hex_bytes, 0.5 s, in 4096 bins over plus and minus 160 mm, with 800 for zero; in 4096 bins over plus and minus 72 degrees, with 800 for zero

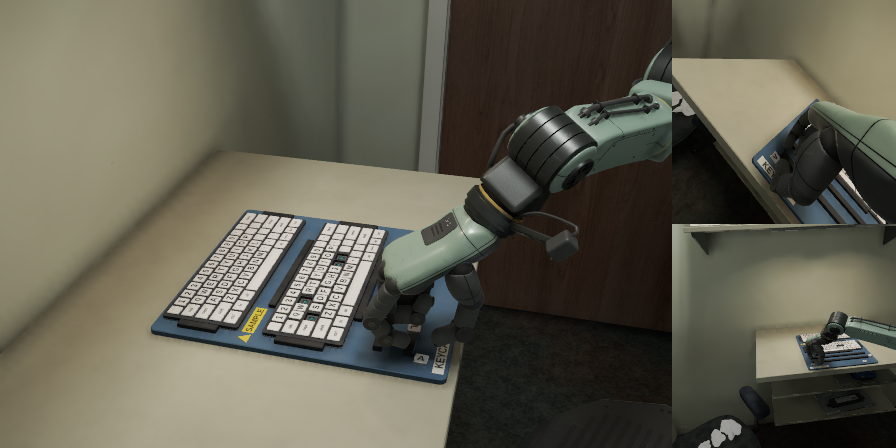R 97 512 662, -1 100 0, -100 -1 -5, 11, tips 22 35 128, 23 78 131, 8 52 90, -13 49 80. Base. Camera 537, 0 47 88, 100 0 0

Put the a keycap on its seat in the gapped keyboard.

84E80388C80A804806E82800800800800800800800800800800800800800800800
